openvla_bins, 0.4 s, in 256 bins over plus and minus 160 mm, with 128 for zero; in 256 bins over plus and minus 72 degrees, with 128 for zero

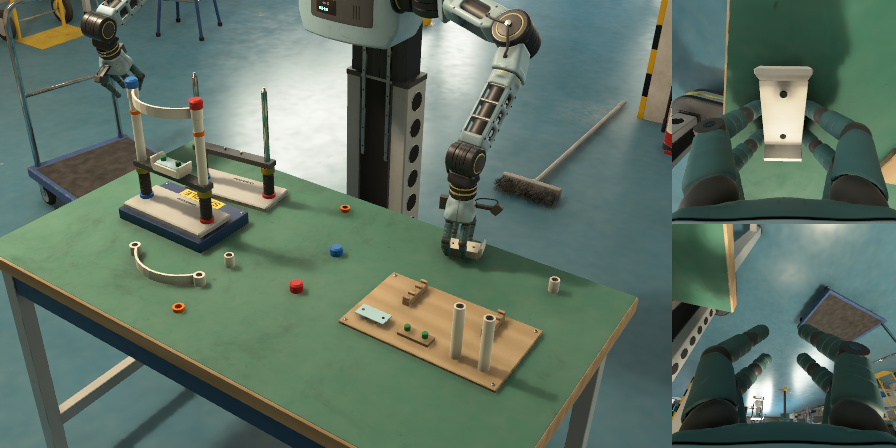R -572 -368 2272, 13 59 79, -94 -17 29, 29, tips 18 -23 131, 19 23 131, -19 23 131, -19 -22 131. L 278 49 1885, 0 85 52, -35 49 -80, 36, tips 19 25 130, 19 -27 131, -19 -27 131, -19 25 131. Base. Camera 1787, 0 -85 -52

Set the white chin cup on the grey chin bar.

128 128 128 128 128 128 68 128 128 128 128 128 128 128 128 128 128 128 128 88 77 115 128 149 141 48 128 128 128 128 128 128 128 129 128 128 128 128 128 128 128
